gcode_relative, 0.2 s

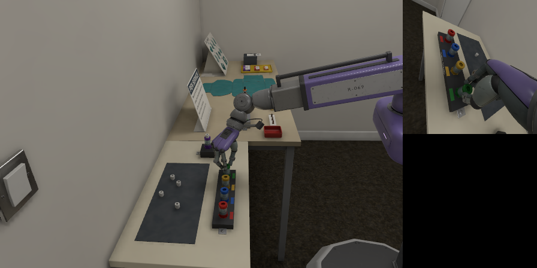R 636 128 65, -1 0 -100, 55 83 -1, 19, tips 14 29 122, 24 62 123, 6 64 123, -8 28 65, -17 31 56. Base. Camera 423 1030 671, 28 -84 -46, -96 -29 -6

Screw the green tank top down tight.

G91 G1 X0.3 Y-0.5 Z0.6 A0.0 B0.0 C-20.6 S4.4
